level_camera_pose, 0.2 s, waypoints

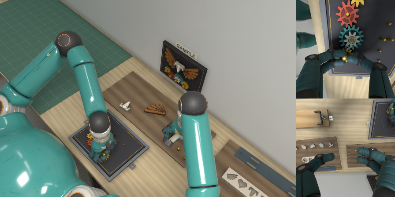R 141 824 441, 0 100 -1, -71 1 71, 50, tips 0 -34 131, 12 33 132, -12 33 132. L -128 1048 524, 0 100 -1, 72 0 70, 3, tips 0 12 129, 12 -8 130, -12 -8 130. Base. Camera 1074, 3 79 61, 100 -4 0
R535706360500600499429501571050t500500500i500500500m500500500 L468762381500600499572500570003t500500500i500500500m500500500 B500500500

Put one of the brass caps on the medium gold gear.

L468762381500600499572500570000t500498499i500503499m500501500
